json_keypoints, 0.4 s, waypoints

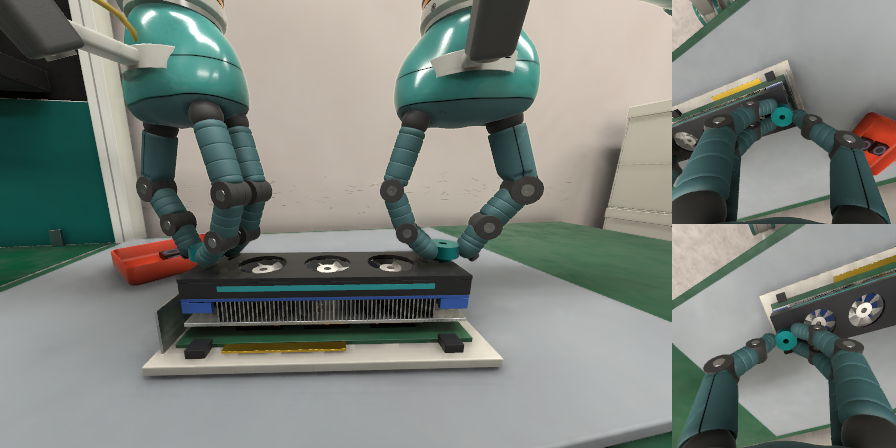R 373 -95 90, 1 0 -100, 26 97 0, 15, tips 0 -16 145, 12 15 146, -12 17 146. L 373 97 90, 1 0 -100, 39 92 0, 15, tips 0 17 145, 12 -15 146, -12 -15 147. Base. Camera 189 -2 142, 98 -2 -20, -2 -100 0
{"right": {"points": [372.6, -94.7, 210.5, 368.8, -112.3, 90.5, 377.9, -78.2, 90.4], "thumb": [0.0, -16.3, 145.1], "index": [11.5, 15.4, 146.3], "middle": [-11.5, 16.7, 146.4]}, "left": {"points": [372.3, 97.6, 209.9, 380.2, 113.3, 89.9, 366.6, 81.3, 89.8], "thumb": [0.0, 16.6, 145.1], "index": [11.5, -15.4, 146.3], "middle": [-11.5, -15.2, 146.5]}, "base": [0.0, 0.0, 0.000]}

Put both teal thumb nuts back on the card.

{"right": {"points": [371.2, -93.8, 210.2, 362.9, -98.9, 90.1, 380.4, -88.5, 90.2], "thumb": [0.0, -9.5, 142.9], "index": [11.5, 10.4, 144.7], "middle": [-11.5, 10.7, 144.8]}, "left": {"points": [374.1, 96.9, 208.5, 384.3, 100.9, 88.6, 365.8, 93.2, 88.4], "thumb": [0.0, 9.1, 142.5], "index": [11.5, -10.1, 144.6], "middle": [-11.5, -9.7, 145.0]}}
